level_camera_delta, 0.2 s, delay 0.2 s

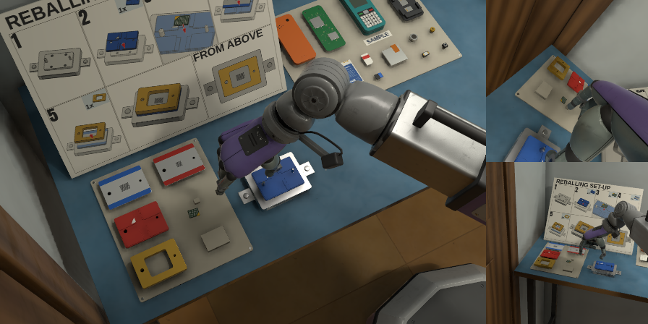R 36 869 365, 0 100 2, -92 1 -39, 45, tips 15 3 122, 15 90 121, 6 37 87, -8 31 78, -18 32 71. Base. Camera 931, 3 91 42, 100 -4 0

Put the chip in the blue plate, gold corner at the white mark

R423529470498509500476t501517484i502483484m500500500r500500499l500500500 B500500500
